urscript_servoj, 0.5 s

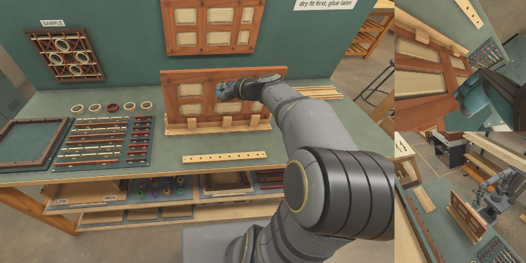R joints 24 -1 13 112 71 41 147, 561 13 1128, 99 4 -9, -10 74 -67, 0, tips 17 37 67, 14 40 105, 5 37 62. Torso joints 523. Base. Head -5 48. Camera 18 152 1494, 67 -6 -74, -9 -100 0
servoj([0.4214, -0.0185, 0.2220, 1.9588, 1.2345, 0.7129, 2.5658])
rq_move(255)
set_thumb([0.017, 0.037, 0.067])
set_index([0.014, 0.040, 0.105])
set_middle([0.005, 0.037, 0.062])
set_torso([0.523])
set_base([0.000, 0.000, 0.0000])
set_head([-0.0864, 0.8393])

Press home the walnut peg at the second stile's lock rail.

servoj([0.3786, 0.0352, 0.2509, 1.9651, 1.4952, 0.7190, 2.5035])
set_base([0.000, 0.000, 0.0001])
set_head([-0.0885, 0.8392])
